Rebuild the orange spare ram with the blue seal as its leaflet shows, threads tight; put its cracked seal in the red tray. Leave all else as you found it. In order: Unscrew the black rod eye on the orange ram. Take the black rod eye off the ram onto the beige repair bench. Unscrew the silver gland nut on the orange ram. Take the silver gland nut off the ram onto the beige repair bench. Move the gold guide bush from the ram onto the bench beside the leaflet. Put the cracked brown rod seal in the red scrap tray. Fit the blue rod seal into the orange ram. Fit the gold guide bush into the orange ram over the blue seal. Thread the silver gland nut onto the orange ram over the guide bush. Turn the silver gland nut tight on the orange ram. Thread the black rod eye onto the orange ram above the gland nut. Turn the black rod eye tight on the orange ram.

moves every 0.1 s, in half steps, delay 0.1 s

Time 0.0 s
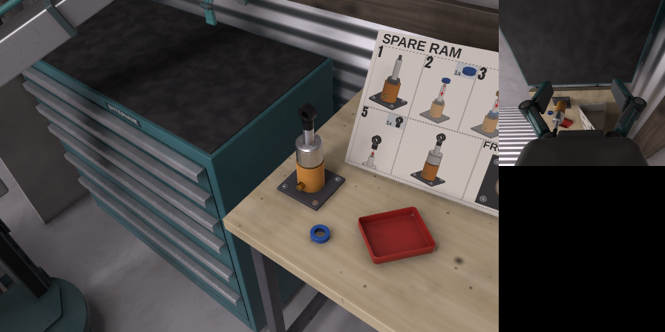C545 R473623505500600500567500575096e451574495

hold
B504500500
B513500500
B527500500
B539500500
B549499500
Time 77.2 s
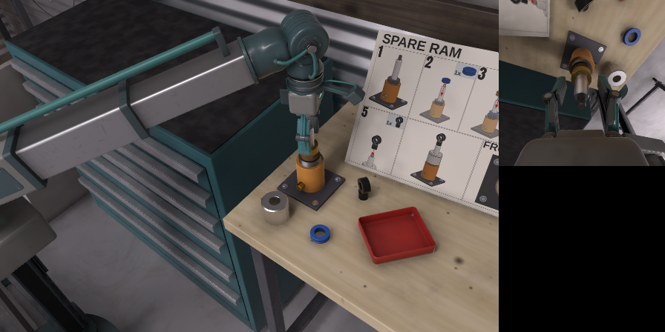C545 R511656422500600500467500406055e488602416

hold
hold
R500502500500500500460
R500500500500500500460
R500500500500500500460
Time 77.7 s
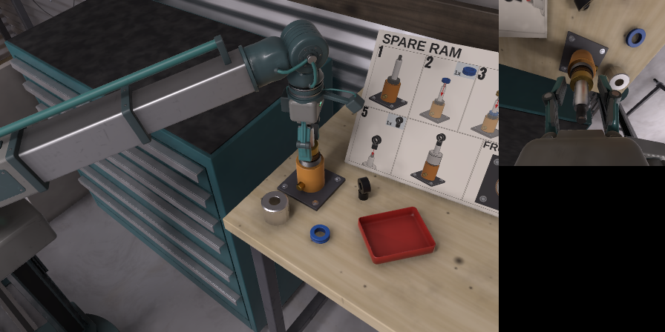C545 R511659422500600500467500406055e487606416

hold
R500500500500500500460
R500500500500500500461
hold
hold
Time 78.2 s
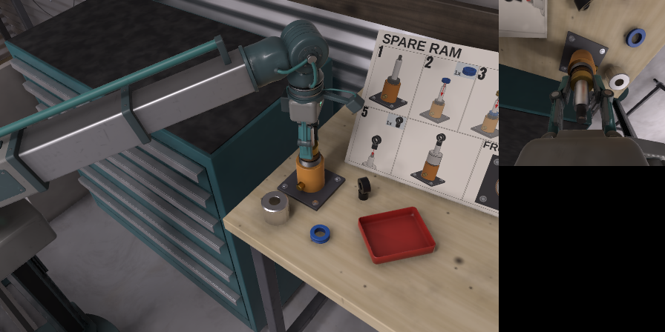C545 R511659422500600500467500406038e487606416

hold
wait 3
R500484500
R500466500
R500440500
R500420500
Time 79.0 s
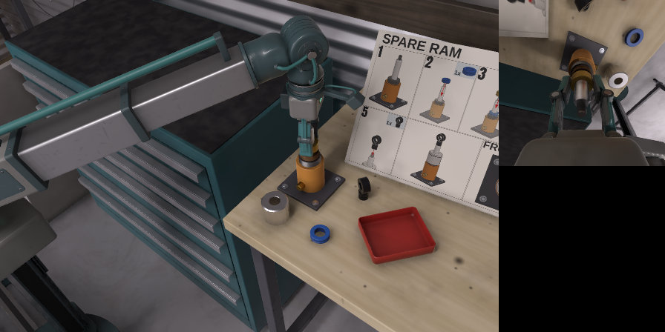C545 R511656422500600500467500406038e487605416

R500406500
R500404500
R500418500
R500438500
R500462500
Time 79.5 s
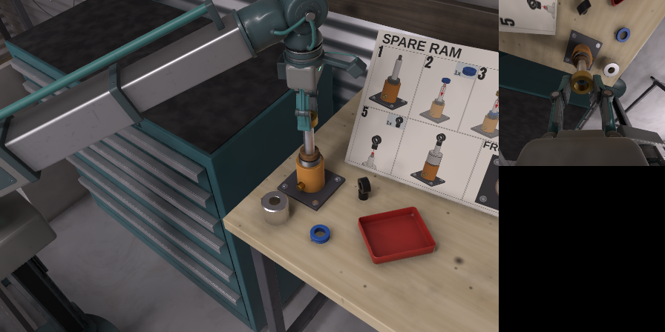C545 R511639422500600500467500406038e488590416

hold
hold
hold
hold
R507500519500502500500
R515500543500506500500
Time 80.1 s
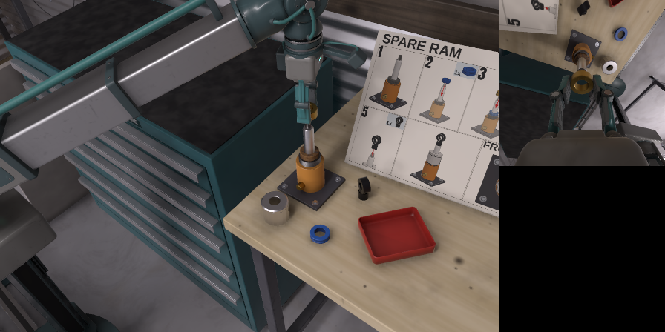C545 R511635422500600500467500406038e488586416

R529502576500508500500
R540506602500512500500
R545522618500514500500
R544542619500518500500
R536574601500518500500
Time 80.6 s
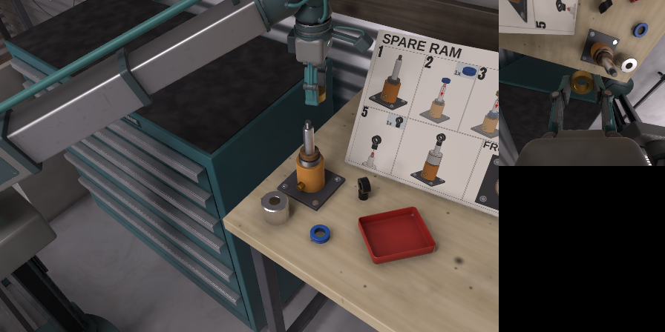C545 R518637439500600500460500408038e494586430

R529602576500518500500
R517626547500518500500
R508638524501516499500
R502644510501516499500
R499642504501514499500
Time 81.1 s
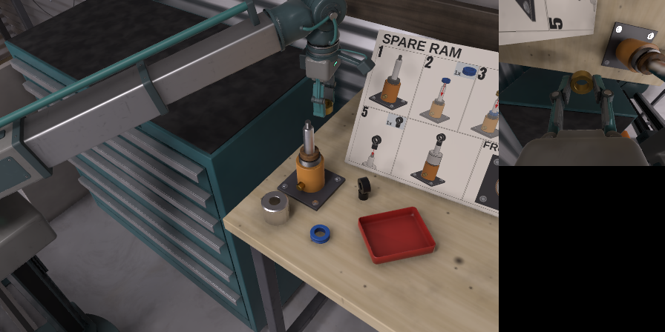C545 R523660451500600500449500414038e500604443

R499630501500512500500
R500610500500508500500
R500584500
R499560499500502500517
R500536500
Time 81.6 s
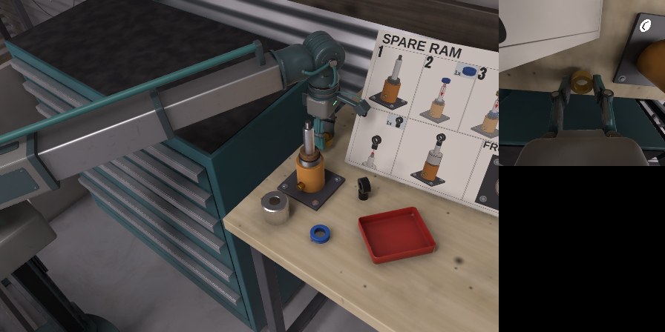C545 R523683452500600500444500417038e499626443

hold
hold
hold
hold
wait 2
R500480500
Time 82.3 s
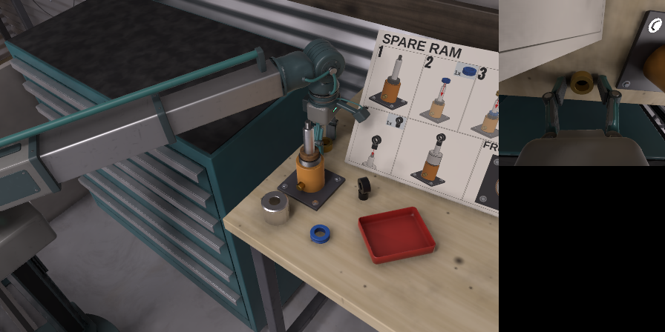C545 R523686452500600500444500417055e499631443

R500456500
R500422500
R499394499
R500376500
R500364500
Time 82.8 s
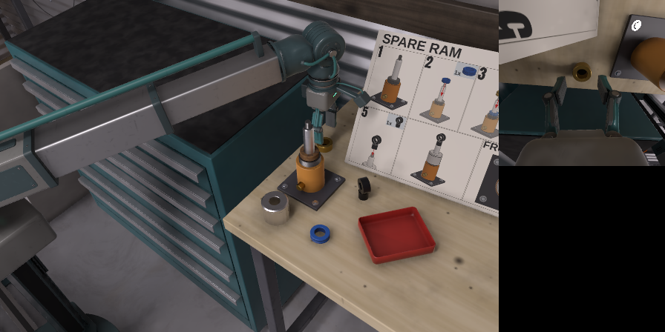C545 R523674452500600500444500417055e499622443

R500360500
R498358496
R494360486
R488368468
R477392439
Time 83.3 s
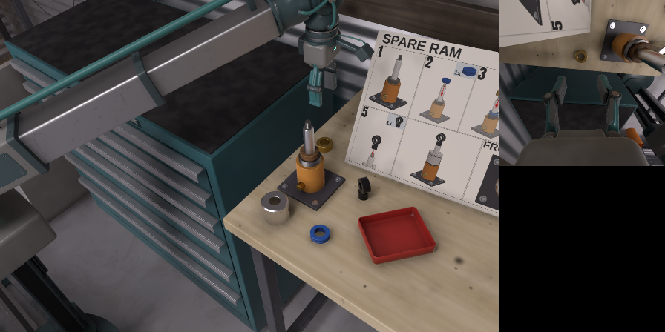C545 R522645450500600500444500417055e499597443

R466418411
R456452386
R453480378
R458524388
R466562408
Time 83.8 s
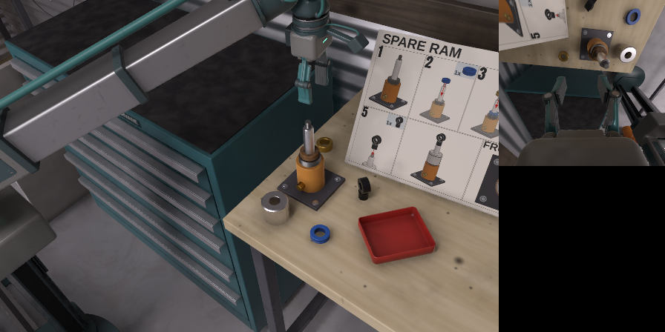C545 R515633431500600500443500417055e493583427

R480600442
R488620471
R497620489
R498606496
R500582500
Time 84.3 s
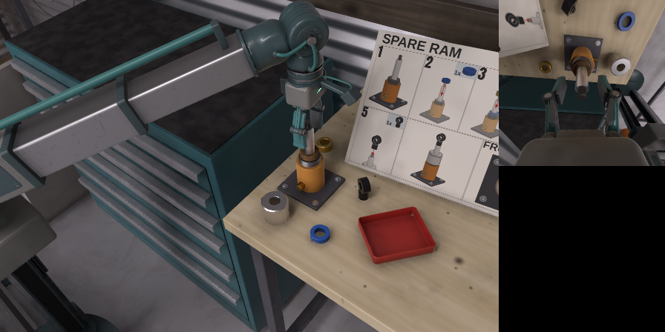C545 R511653422500600500444500417055e488599416

R500558500
R500536500
hold
hold
R500502500500500500460
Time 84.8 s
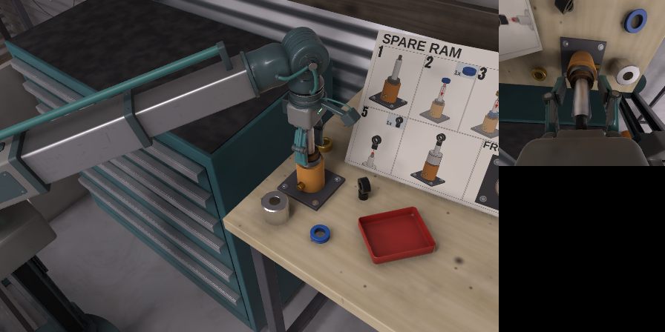C545 R511662422500600500444500417055e487609416

R500500500500500500460
R499500501500500500460
R499500501500500500460
R500500500500500500460
R500500500500500500490
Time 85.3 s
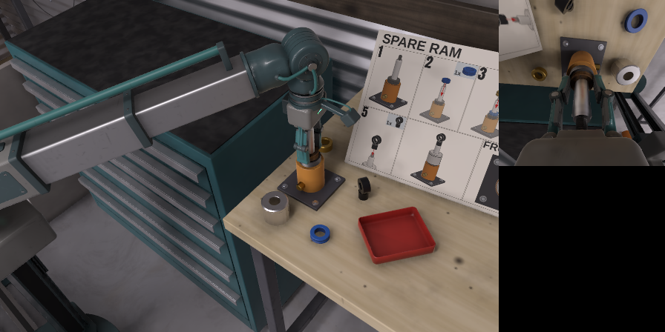C545 R511662422500600500444500417039e487610416

R500500500500500500490
R500500500500500500490
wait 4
R500482500
R500460500
R500430500
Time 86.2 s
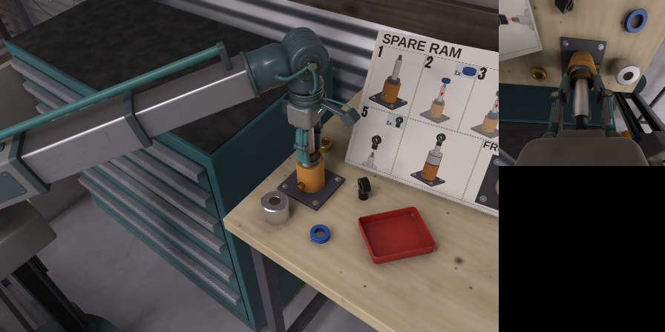C545 R511662422500600500444500417038e487609416

R500408500
R500394500
R500392500
R500408500
R500430500
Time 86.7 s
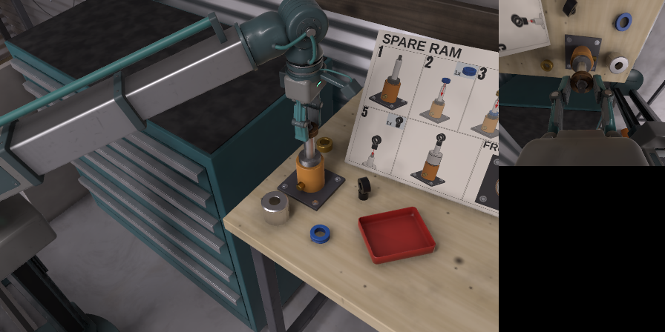C545 R511645422500600500444500417038e488594416

R500458500
hold
hold
hold
hold
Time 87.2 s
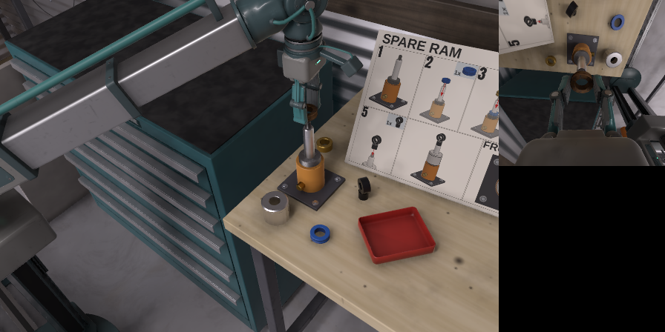C545 R511635422500600500444500417038e488586416

R512500487
R527500470500502500500
R551500446500504500500
R568500427500506500500
R581500412500508500500
R588500404500508500500
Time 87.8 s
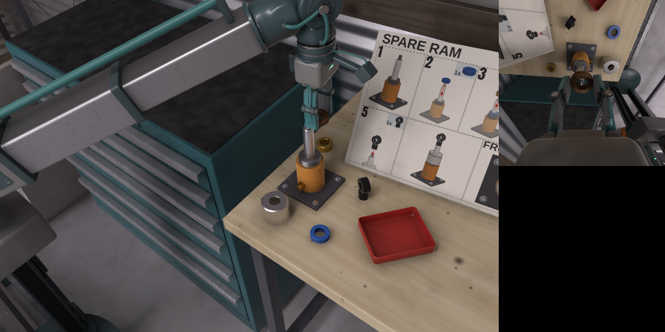C545 R518635415500600500442500418038e494585410

R591502401500508500500
R592504400499508499500
R589516400499510499500
R585532404499510499500
R576560418500510500500
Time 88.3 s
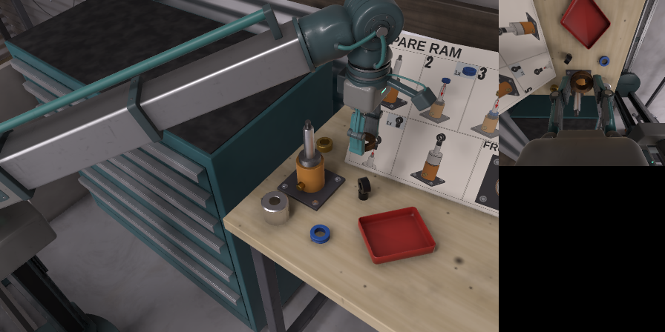C545 R536636395500600500437500422038e512586393

R564586431500510500500
R544608451500510500500
R528622469499510499500
R513624485499510499500
R505620494500508500500
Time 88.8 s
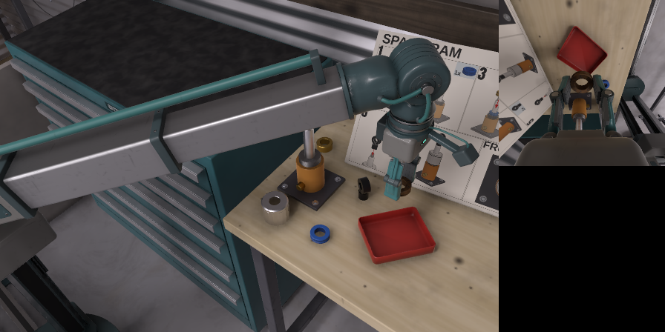C545 R548653382500600500432500427038e523601381

R501598499500506500500
R499572499500504500500
R500544500
hold
hold
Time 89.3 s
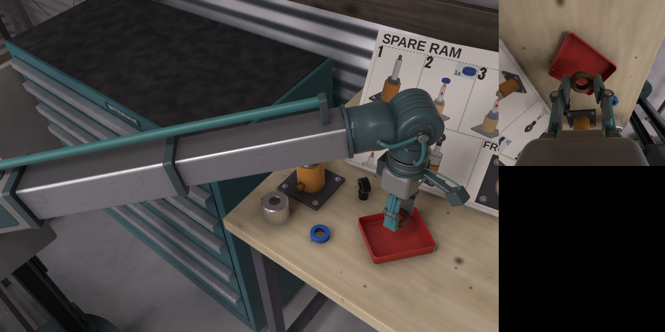C545 R548672381500600500429500430038e524617381

hold
hold
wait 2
R500518500500502500500
R501536499500504500500
R501554499500506500500
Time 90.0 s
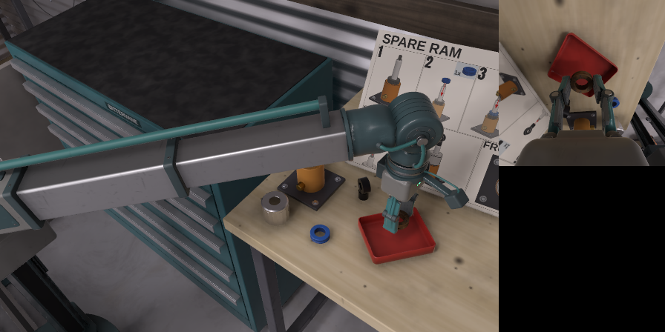C545 R548673381500600500429500430038e524619381

R501558499
R501552499
R500540500501500499511
R500526500
R500512500500500500500
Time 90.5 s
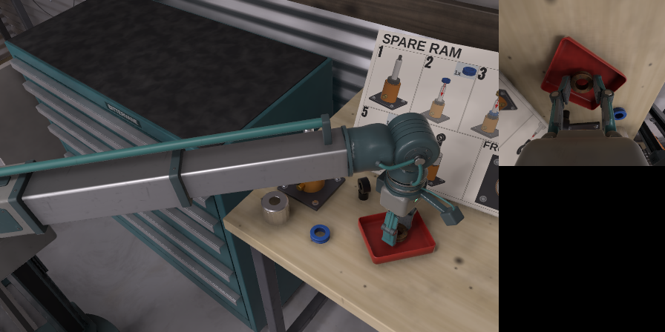C545 R549683381500600500427500432038e524628381

hold
hold
hold
R500482500
R497462500500500500507
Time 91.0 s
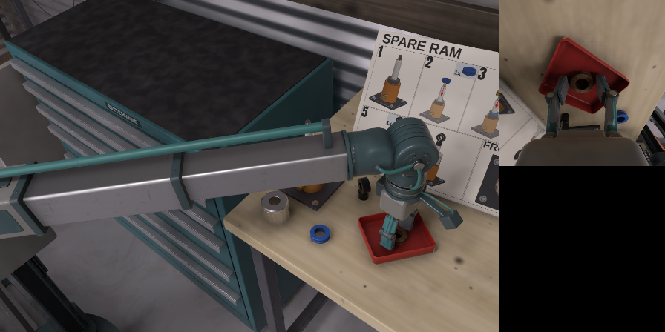C545 R549685381500600500427500432049e524629381

R482438502
R461426505
R428440511
R400462516
R379486518
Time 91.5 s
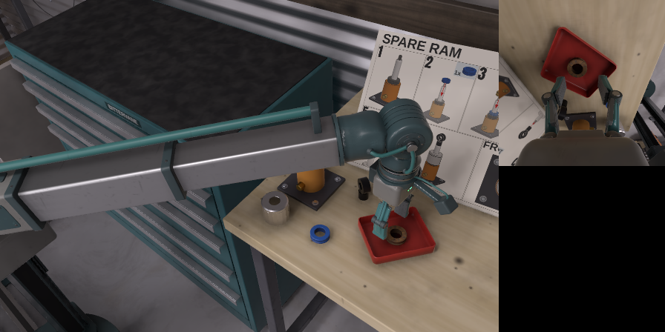C545 R544674382500600500427500432056e519620381

R374496519
R376502519
R386506517
R413516514
R442524508
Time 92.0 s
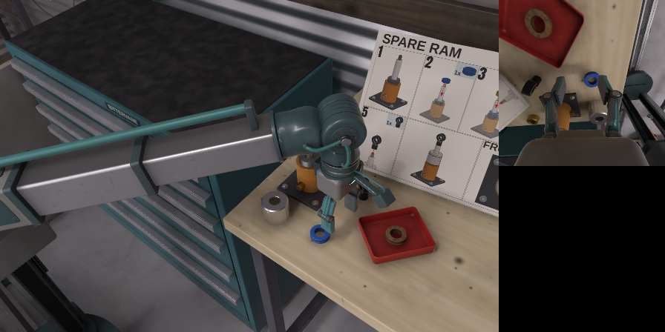C545 R520673385500600500427500432056e495619385

R472522504
hold
hold
hold
hold
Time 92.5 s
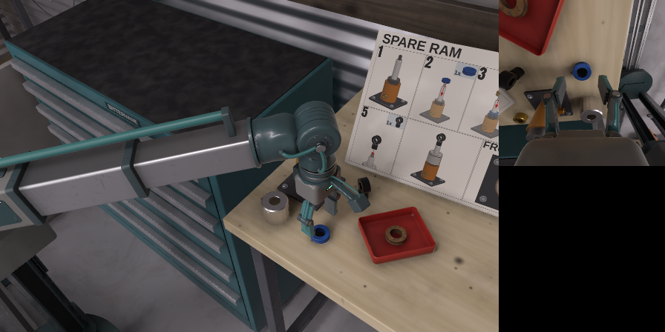C545 R512676387500600500427500432056e487622385

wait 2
R500512500
R500526500
R500540500
R500548500
R500544500
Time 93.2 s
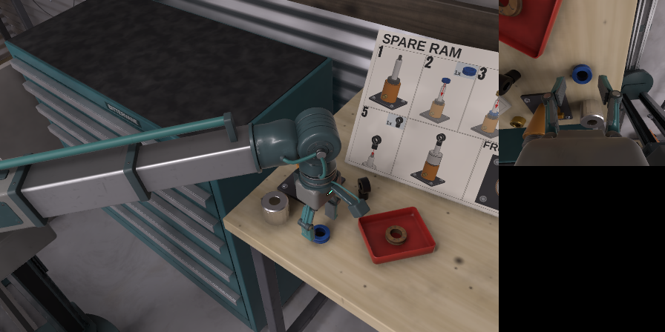C545 R512680387500600500427500432056e488625385

R500536500
R500524500
hold
hold
R500500500500500500460
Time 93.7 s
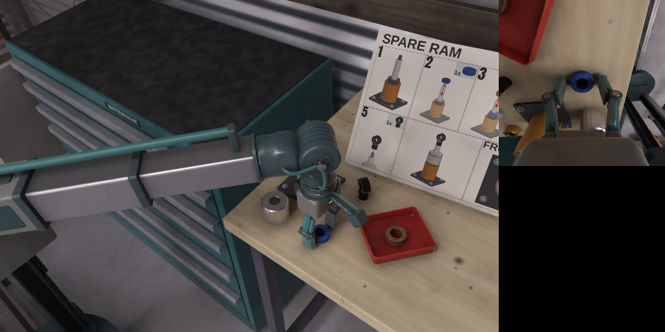C545 R512686387500600500427500432056e488630385

R500500500500500500460
R500500500500500500460
R500500500500500500460
R500500500500500500460
hold
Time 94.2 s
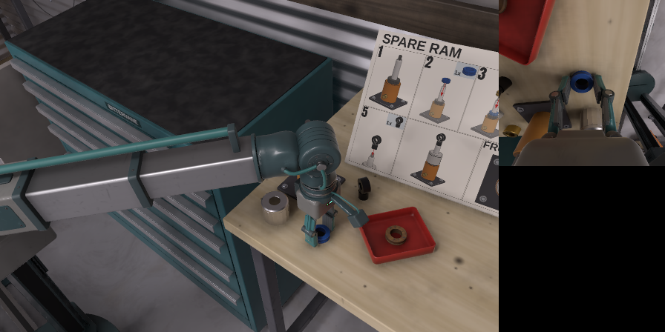C545 R512686387500600500427500432039e487631385

hold
hold
R500480500
R500458500
R500424500
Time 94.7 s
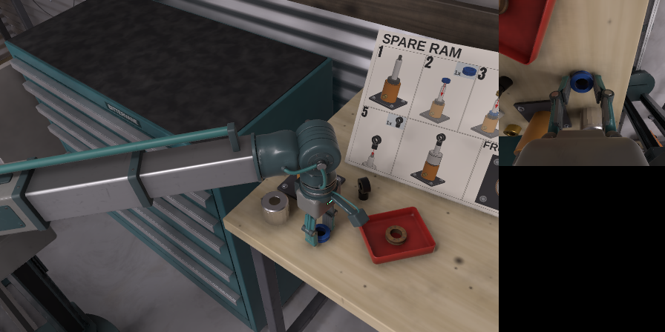C545 R512685387500600500427500432039e487630385

R500398500
R500378500
R500368500
R500364500
R499362501
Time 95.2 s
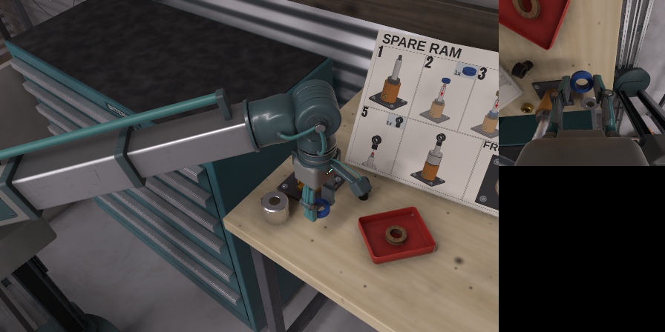C545 R512663387500600500427500432039e488613385

R498364514
R499370531
R498390562
R498414589
R497446615
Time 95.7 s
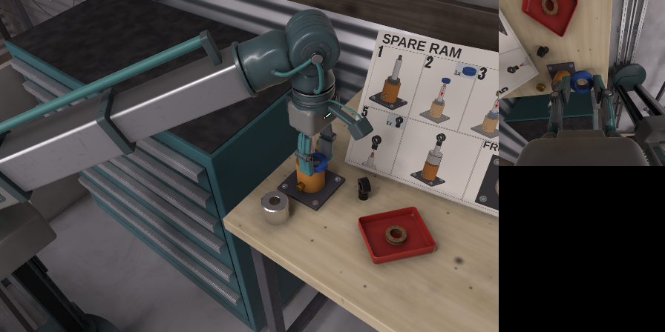C545 R512637393500600500427500432039e488589389

R496474628
R496494628
R496508619
R498522589
R499532555
